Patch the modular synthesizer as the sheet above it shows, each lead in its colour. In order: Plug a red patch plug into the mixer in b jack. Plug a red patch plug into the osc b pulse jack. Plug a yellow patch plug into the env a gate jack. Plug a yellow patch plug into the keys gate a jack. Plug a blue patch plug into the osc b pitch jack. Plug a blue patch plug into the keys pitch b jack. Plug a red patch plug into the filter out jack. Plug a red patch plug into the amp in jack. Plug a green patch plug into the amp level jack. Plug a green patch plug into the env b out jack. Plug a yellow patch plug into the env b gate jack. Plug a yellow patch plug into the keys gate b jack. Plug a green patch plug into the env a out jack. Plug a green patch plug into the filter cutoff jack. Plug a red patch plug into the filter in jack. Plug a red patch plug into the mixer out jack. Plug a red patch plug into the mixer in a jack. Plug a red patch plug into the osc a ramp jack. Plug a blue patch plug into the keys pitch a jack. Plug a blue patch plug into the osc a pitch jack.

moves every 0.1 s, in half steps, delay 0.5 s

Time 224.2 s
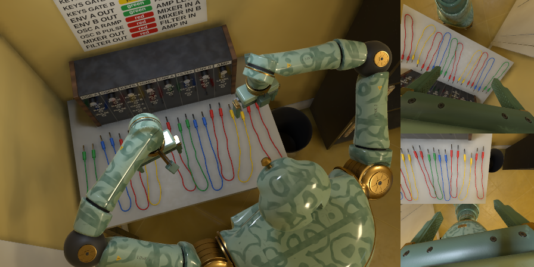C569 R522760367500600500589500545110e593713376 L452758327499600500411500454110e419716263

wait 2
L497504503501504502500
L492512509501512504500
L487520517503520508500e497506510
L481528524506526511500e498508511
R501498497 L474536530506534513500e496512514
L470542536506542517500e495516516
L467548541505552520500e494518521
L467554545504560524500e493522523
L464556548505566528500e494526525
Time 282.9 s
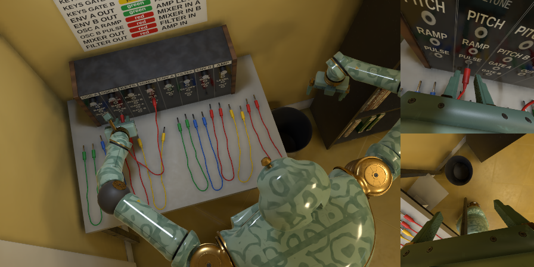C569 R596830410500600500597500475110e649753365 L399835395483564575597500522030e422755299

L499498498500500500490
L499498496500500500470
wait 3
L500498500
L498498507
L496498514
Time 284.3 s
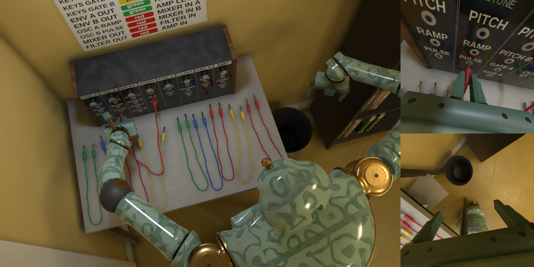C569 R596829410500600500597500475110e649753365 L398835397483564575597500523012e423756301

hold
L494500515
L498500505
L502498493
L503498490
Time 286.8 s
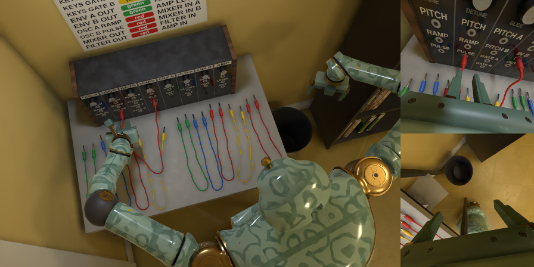C569 R596829410500600500597500475110e649753366 L406827381486564576598500518023e415744285

L565524450500520500500e494544451
L549524471502514499500
L528524490500508500500
L516518503
L506508504500502500500
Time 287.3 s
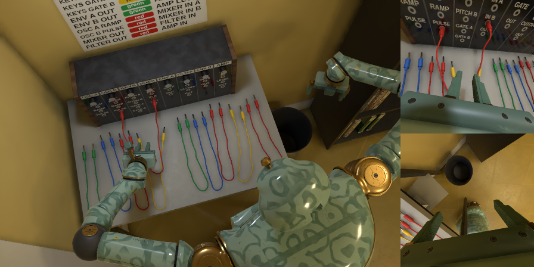C569 R596829410500600500597500475110e649753365 L427833362501564577600500498023e409753265

hold
hold
hold
L501500502500500500477
L499502503
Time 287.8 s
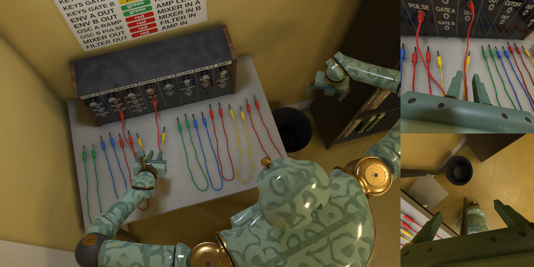C569 R596830410500600500597500475110e649753365 L434838359507564576600500491023e409759263

L502504506500498500500
L503508509500496500500
L508514518
L514522529500498500500
L520526540
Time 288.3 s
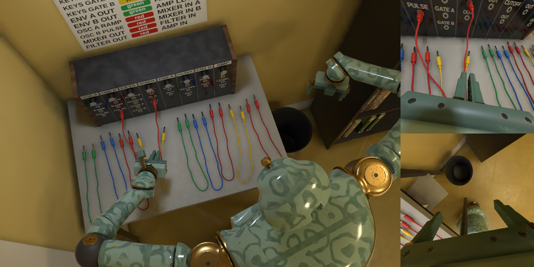C569 R596830410500600500597500475110e649753365 L434838359507564576600500491000e409759263

L518530547
L513528550
L506526549
L498522543
L489516536
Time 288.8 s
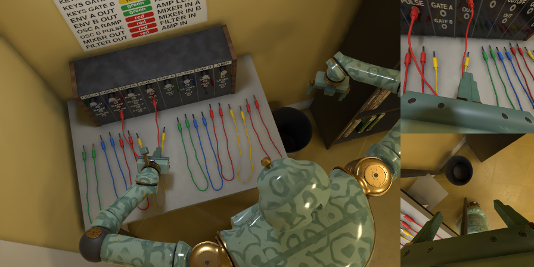C569 R596829410500600500597500475110e649753365 L437843366505564576600500493000e410763270

L487508524
L488504515500500500523
hold
hold
L499498498
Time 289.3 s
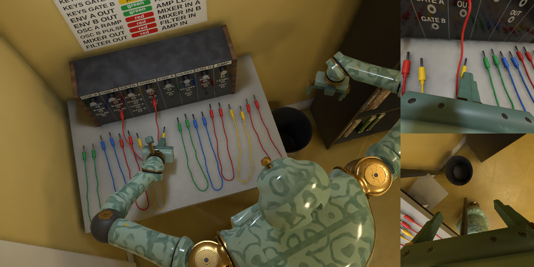C569 R596830410500600500597500475110e649753365 L438849378505564577600500493000e414769282

hold
hold
hold
L501506504
L503512508
L503518508
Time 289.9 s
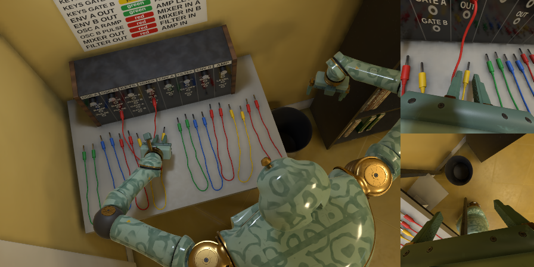C569 R596830410500600500597500475110e649753365 L436850380505564577600500493023e415769283

L503520508
L502518506
L501512504
L501506502
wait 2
L499500498500500500477
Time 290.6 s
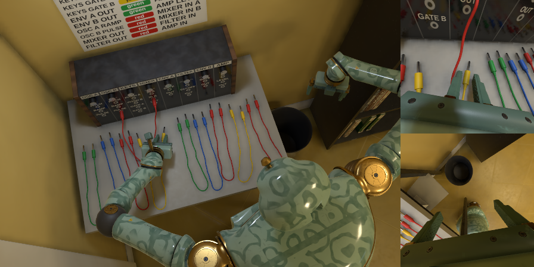C569 R596830410500600500597500475110e649753365 L437854382505564577600500493023e417773286

hold
hold
hold
hold
L502496493
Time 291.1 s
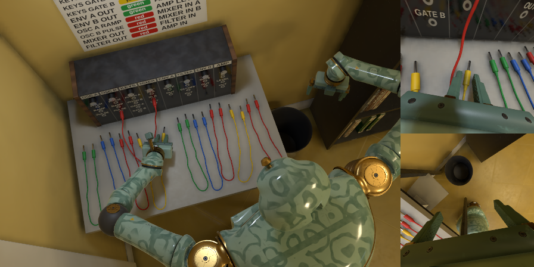C569 R596830410500600500597500475110e649753365 L437855382505564577600500493023e417774286

L500492483
L498486469
L495480455
L496474446
L498468439
L499458441
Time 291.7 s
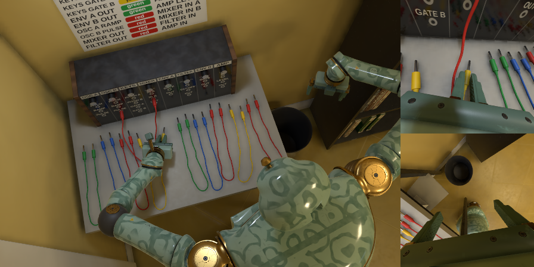C569 R596830410500600500597500475110e649753365 L437854381505564577600500493012e417773284

L498448444
L498440456
L498440469
L500452483
L501466491
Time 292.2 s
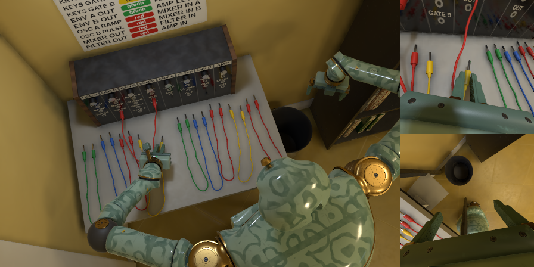C569 R596830410500600500597500475110e649753365 L436847367505564576600500493012e411767272

L501482497
hold
L500498500
hold
L501498502
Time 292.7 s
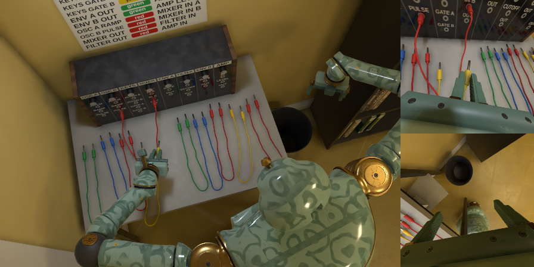C569 R596830410500600500597500475110e649753365 L435834359505564576600500493012e408757263

L506492511500498500500
L513486521500494500500
L526474538500488500500
L538466555500484500500
L547458569500480500500
L549454576500478500500
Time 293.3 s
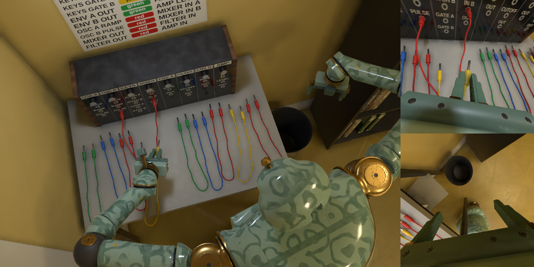C569 R596829410500600500597500475110e649753365 L436833360505564576600500494012e409756264

L550454578500478500500
L547458577500478500500
L536466574500482500500
L522472571500488500500
L506482561500494500500
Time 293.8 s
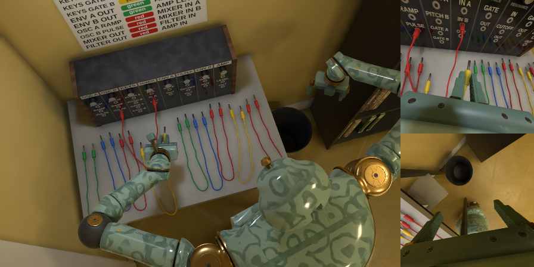C569 R596830410500600500597500475110e649753365 L445824375493564576600500509012e413752281

L496492550
L493498536
L494500521
L497500510
L499498503
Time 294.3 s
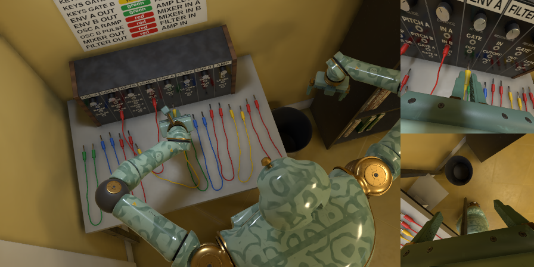C569 R596830410500600500597500475110e649753366 L453816394483564575598500522012e423748300

hold
hold
L499498503500498500500
L496498508
L493498515503496501500
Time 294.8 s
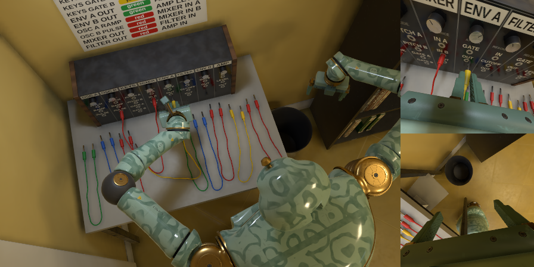C569 R596830410500600500597500475110e649753365 L452816400483564575598500522012e426748304

L490498520
L491496524503498501500
L492496526
L491498530
L490498533500498500500
L490498537
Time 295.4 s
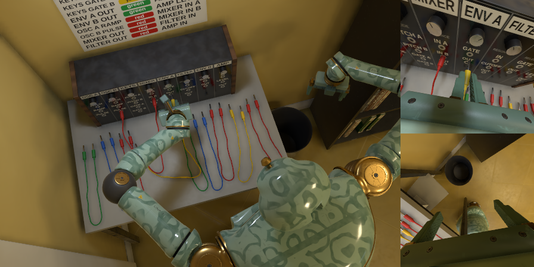C569 R596830410500600500597500475110e649753365 L451816402481564575597500524012e427749305

L486500545
L488502538
L489504536
L491504524
hold
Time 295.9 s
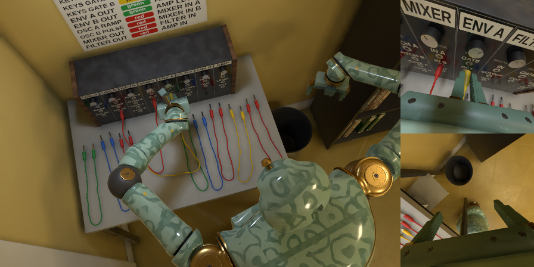C569 R596829410500600500597500475110e649753365 L450815408481564575597500525013e431749309

hold
L494504515
L498504505
L500504494
L501502491
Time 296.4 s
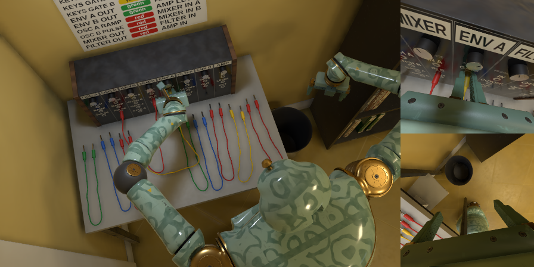C569 R596829409500600500597500475110e649753365 L448815412481564574597500525012e433749311

hold
hold
L504504492500500500511
hold
hold
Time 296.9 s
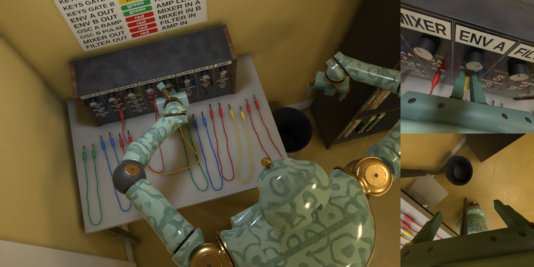C569 R596830410500600500597500475110e649753365 L448815412480563575597500525012e432750310

L499498498
L499498498
L502492493
L504484486
L507470470
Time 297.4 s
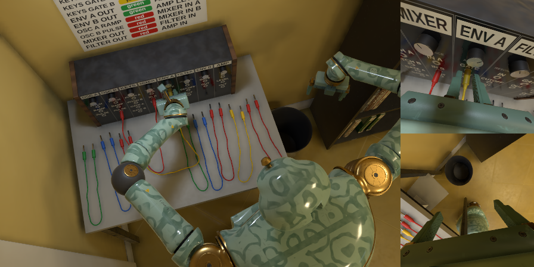C569 R596829410500600500597500475110e649753365 L449815411480562576597500525023e431750310

L507462453
L507468434500498500500
L499482422499494498500
L485506414499490498500e463494447
L471526410498488501500
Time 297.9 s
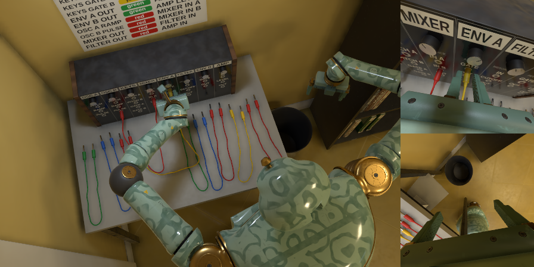C569 R596830410500600500597500475110e649753365 L449812408480563575597500525023e429748308

L463542409498486501500
L456550409498484501500
L454554410499482498500
L456554409499482498500
L456552409498482501500
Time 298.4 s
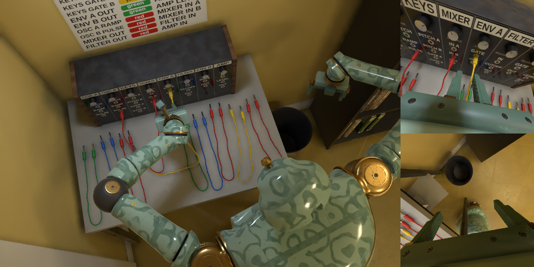C569 R596830410500600500597500475110e649753365 L447810389476563574595500531023e420745295

L457552411498484501500e477542427
L456552414498484501500e484546427
L456550420500484500500e488536434
L460546440500486500500
L468542462500490500500
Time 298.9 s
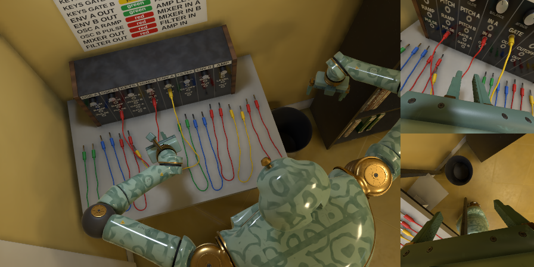C569 R596830410500600500597500475110e649753365 L435824365466564569589499545023e412754279

L476532485
L485520499498498501500
L492508503
hold
hold
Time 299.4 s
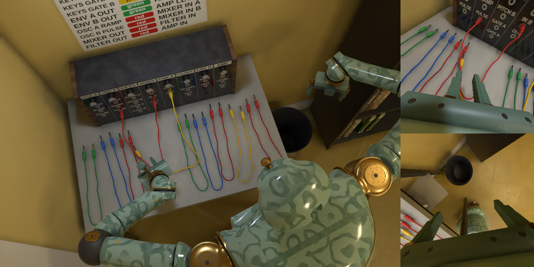C569 R596829410500600500597500475110e649753365 L425837348458564564583499555023e409763265

L500504506500500500477
L500508517500502500500
L498514532500504500500
L496520544500506500500
L492526549
L488528551500504500500
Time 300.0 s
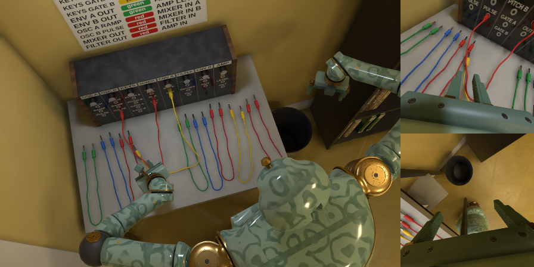C569 R596829410500600500597500475110e649753365 L422840348457564563583500556023e409764266

L485530548
L481530538500502500500
L477526525
L473520513
L471512501
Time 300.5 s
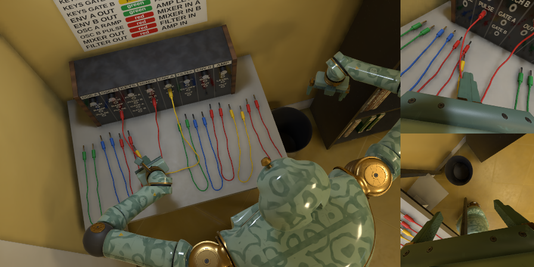C569 R596830410500600500597500475110e649753365 L421845358459564565585500553000e412766275

L474506492
L480502490
L486500490500500500521
hold
hold
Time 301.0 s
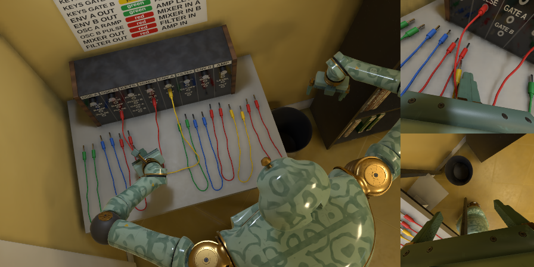C569 R596830410500600500597500475110e649753365 L415852366460564565585500552000e414769279

hold
hold
hold
L499504498500502500500e501496504
L501510497500506500500
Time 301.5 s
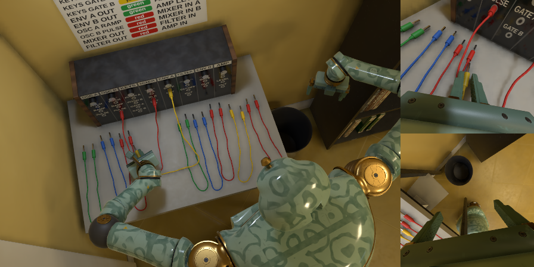C569 R596830410500600500597500475110e649753365 L411852364460564565585500552021e413769277

L504514501500506500500
L509516501500504500500
L510512503
L507508502
hold
L504504499
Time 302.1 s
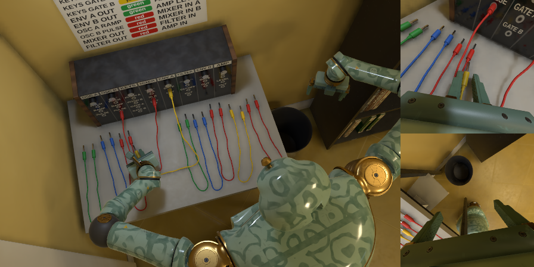C569 R596830410500600500597500475110e649753366 L412854364462564566587500550021e413769278

L504504499499500498479
hold
hold
hold
hold
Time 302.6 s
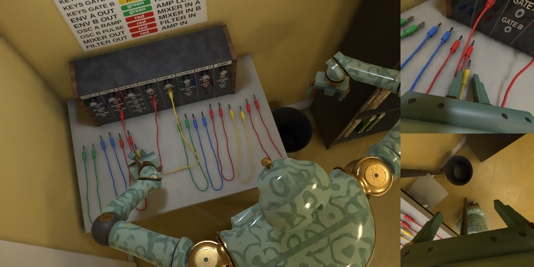C569 R596829410500600500597500475110e649753366 L413855365462564567587501549021e414770279

L509500501499502498500
L515492506499504498500
L520478510499508498500
L524464515500512500500e494488487
L522450522502516499500
L519442531502520499500
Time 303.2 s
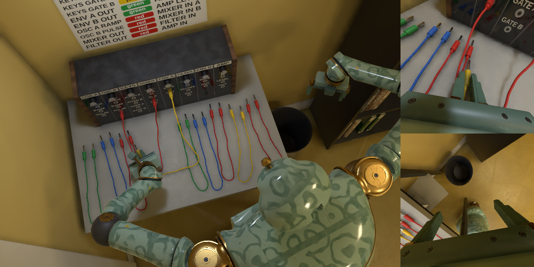C569 R596830410500600500597500475110e649753366 L413855365462564567587501549012e414770279

L514438548500522500500
L509444558500524500500
L503456564500520500500
L497468566500516500500
L493484560
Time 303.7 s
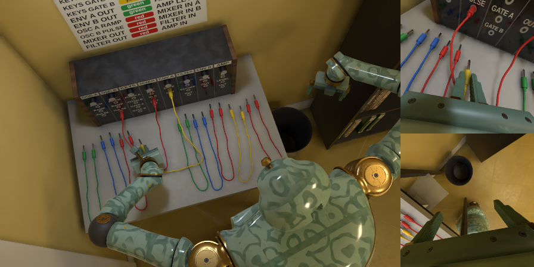C569 R596829410500600500597500475110e649753365 L419846370471564571592500538012e412766278

L492496549500504500500
L493502534
L494502521
hold
hold
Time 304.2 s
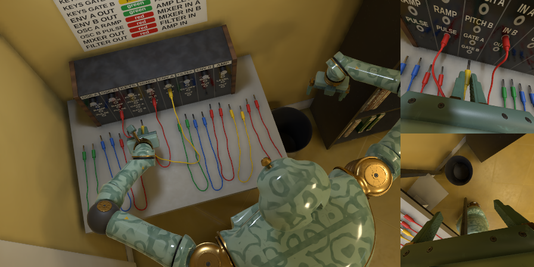C569 R596830410500600500597500475110e649753366 L419836386482564574597500523012e416757288

hold
hold
L499498503502500499500
L494498508
L493498515504502501500
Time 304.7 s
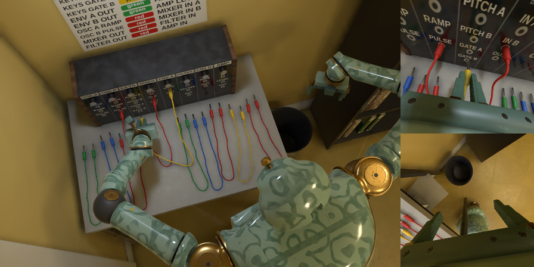C569 R596830410500600500597500475110e649753366 L418836391483564575597500523012e418757293

L492498520505502502500
L489498523505502502500
L490496527
L494498532
L493498534
L491500535
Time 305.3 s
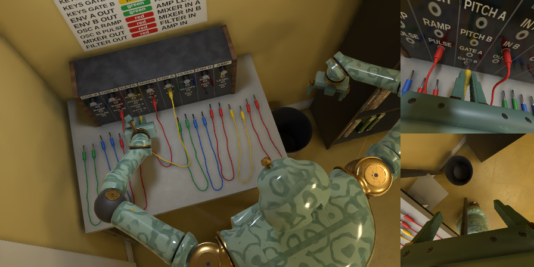C569 R596830410500600500597500475110e649753365 L417836394483562576598500522012e419759294

L486502547
L484500552
L485500549
hold
hold
